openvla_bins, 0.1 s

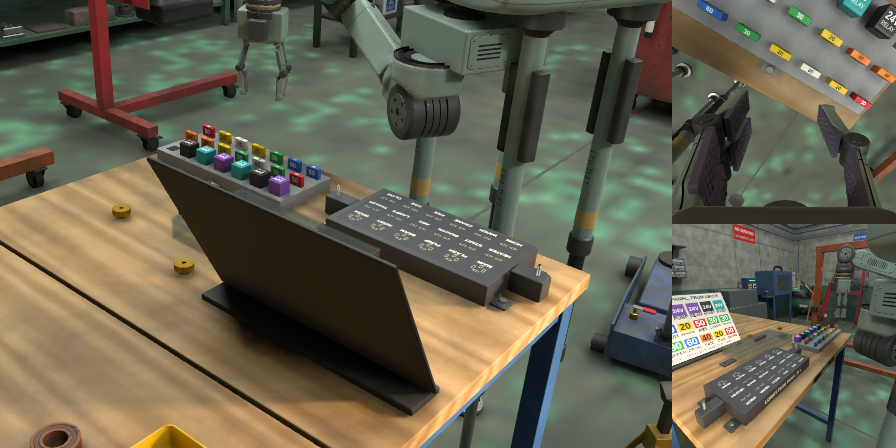R -139 -259 1506, -5 88 47, -98 -12 12, 60. Base. Camera 1487, 5 -88 -47

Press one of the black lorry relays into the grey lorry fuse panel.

128 131 122 129 115 121 128 128 128 128
